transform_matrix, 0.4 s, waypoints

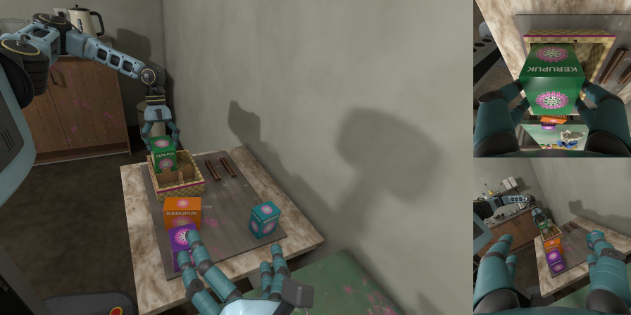R 503 -161 1055, -10 98 -16, 93 4 -36, 112, tips 19 -66 131, 19 66 131, -19 66 131, -19 -66 131. L 333 367 900, 10 -34 -93, 96 30 0, 65, tips 19 40 131, 19 -41 131, -19 -41 131, -19 41 131. Base. Camera 452 -352 1360, 16 80 -57, 99 -13 10
right matrix: 0.343 0.934 -0.099 0.503 0.186 0.036 0.982 -0.161 0.921 -0.355 -0.161 1.055; gripper: 0.112; thumb: 0.019 -0.066 0.131; index: 0.019 0.066 0.131; middle: -0.019 0.066 0.131; ring: -0.019 -0.066 0.131
left matrix: -0.277 0.955 0.105 0.333 0.891 0.296 -0.344 0.367 -0.359 -0.002 -0.933 0.900; gripper: 0.065; thumb: 0.019 0.040 0.131; index: 0.019 -0.041 0.131; middle: -0.019 -0.041 0.131; ring: -0.019 0.041 0.131
base: 0.000 0.000 0.000

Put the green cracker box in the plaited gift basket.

right matrix: 0.342 0.934 -0.099 0.503 0.185 0.036 0.982 -0.161 0.921 -0.354 -0.160 1.055
left matrix: -0.288 0.951 0.109 0.332 0.890 0.308 -0.337 0.367 -0.354 0.000 -0.935 0.857; gripper: 0.050; thumb: 0.019 0.028 0.130; index: 0.019 -0.020 0.129; middle: -0.019 -0.020 0.128; ring: -0.019 0.020 0.128
